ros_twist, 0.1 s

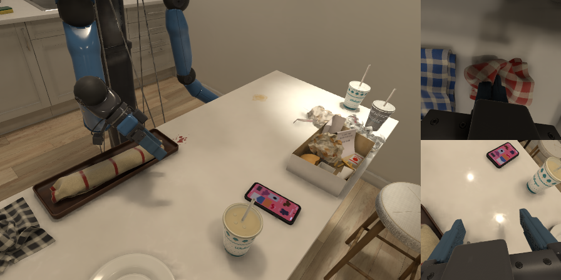R 581 -289 1058, 61 42 -67, 78 -46 42, 94. L 269 459 497, 16 -3 -99, -1 -100 3, 6. Base. Camera 1044 -637 1560, -49 61 -63, 73 68 9

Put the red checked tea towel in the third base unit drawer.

right_twist: {linear: {x: 0.000, y: 0.000, z: 0.000}, angular: {x: 0.00, y: 0.00, z: 0.00}}
right_gripper: {position: 0.094}
left_twist: {linear: {x: 0.004, y: 0.019, z: -0.010}, angular: {x: 0.00, y: 0.00, z: 0.00}}
left_gripper: {position: 0.005}
cmd_vel: {linear: {x: 0.000, y: 0.000}, angular: {z: 0.00}}
